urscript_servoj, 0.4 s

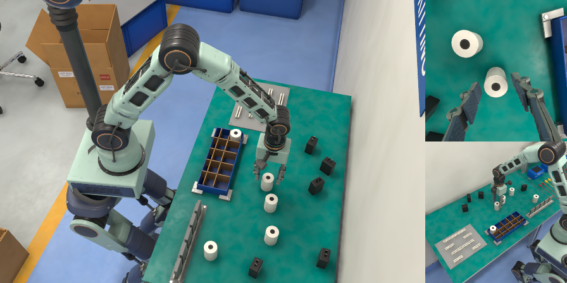R joints -5 31 -2 107 2 42 101, 506 28 866, 0 0 -100, -99 16 0, 56. Torso joints 317. Base. Camera 405 -733 2000, -7 61 -79, 99 11 0
servoj([-0.0880, 0.5435, -0.0377, 1.8637, 0.0307, 0.7313, 1.7688])
rq_move(151)
set_torso([0.317])
set_base([0.000, 0.000, 0.0000])

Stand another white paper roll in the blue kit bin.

servoj([-0.0865, 0.5434, -0.0358, 1.8639, 0.0292, 0.7312, 1.7613])
rq_move(250)
